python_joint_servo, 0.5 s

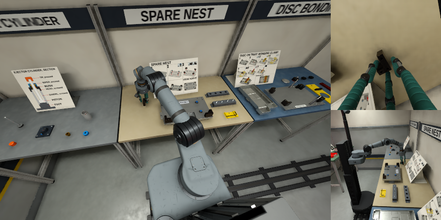R joints 5 -20 70 49 -18 63 -5, 744 117 30, 14 2 -99, -6 100 1, 45. Torso joints 817. Base. Head -17 52. Camera 12 147 784, 59 -18 -78, -29 -96 0
arm.servo_j([0.094, -0.346, 1.213, 0.849, -0.318, 1.104, -0.093])
arm.gripper.move(0.045)
torso.move(0.817)
base.move(0.000, 0.000, 0.000)
head.move(-0.291, 0.901)

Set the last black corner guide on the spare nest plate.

arm.servo_j([0.097, -0.348, 1.224, 0.853, -0.309, 1.087, -0.090])
